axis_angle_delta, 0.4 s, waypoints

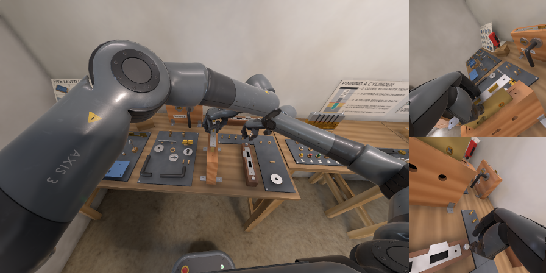R 620 -274 94, 0 0 -100, 80 60 0, 11, tips 17 33 124, 25 61 124, 6 61 125, -13 40 67. L 542 -74 236, -3 12 -99, -16 -98 -12, 8, tips 16 -35 122, 25 -60 124, 6 -60 124, -13 -42 57. Base. Camera 132 -6 613, 70 -5 -71, -7 -100 0

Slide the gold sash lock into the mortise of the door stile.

right position: 0.0 0.0 0.0; gripper: 1.2; thumb: 0.0 0.0 0.0; index: 0.0 0.0 0.0; middle: 0.0 0.0 0.0; ring: 0.0 0.0 -0.1
left position: 0.0 0.0 -0.4; rotation: -0.01 -1.00 0.00 0.1; gripper: 0.0; thumb: 0.7 -4.0 -2.4; index: -0.2 2.4 -1.1; middle: 0.0 2.3 -1.3; ring: 0.0 0.0 0.0
base: 0.0 0.0 0.0
